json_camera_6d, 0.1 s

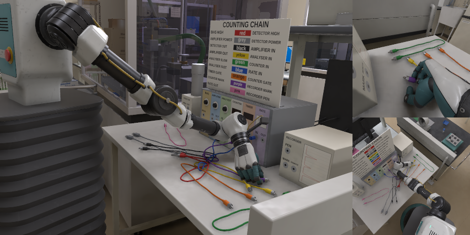R 287 215 999, 47 88 8, -30 25 -92, 13, tips 17 27 106, 17 68 108, 6 44 74, -10 40 66, -21 39 62. Base. Camera 1266, 3 -96 -27
{"arm": {"position": [0.287, 0.215, 0.999], "rotation": [0.830, -0.409, -0.380, -0.299, 0.249, -0.921], "gripper": 0.013, "thumb": [0.017, 0.027, 0.106], "index": [0.017, 0.068, 0.108], "middle": [0.006, 0.044, 0.074], "ring": [-0.010, 0.040, 0.066], "little": [-0.021, 0.039, 0.062]}, "base": [0.000, 0.000, 0.000]}

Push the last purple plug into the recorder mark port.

{"arm": {"position": [0.287, 0.218, 0.999], "rotation": [0.826, -0.417, -0.379, -0.296, 0.251, -0.922], "gripper": 0.009, "thumb": [0.018, 0.031, 0.106], "index": [0.018, 0.063, 0.108], "middle": [0.006, 0.044, 0.074], "ring": [-0.010, 0.040, 0.066], "little": [-0.021, 0.039, 0.061]}, "base": [0.000, 0.000, 0.000]}
